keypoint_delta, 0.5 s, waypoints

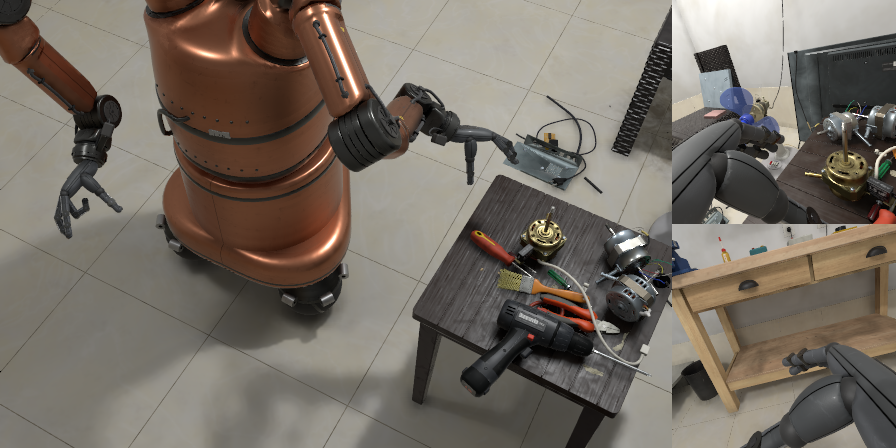R -480 1228 902, 49 45 -75, -83 -4 -56, 81, tips 13 -11 103, 20 89 104, 5 90 105, -9 34 55. L 286 1293 1061, 38 76 -54, -91 18 -38, 81, tips 13 10 103, 18 -89 104, 3 -90 105, -11 -90 102. Camera 1460, -2 81 58, 100 2 0

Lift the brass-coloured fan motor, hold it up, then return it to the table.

R500500500t500500500i500500500m500500500r500500500 L648516449405527581423549483
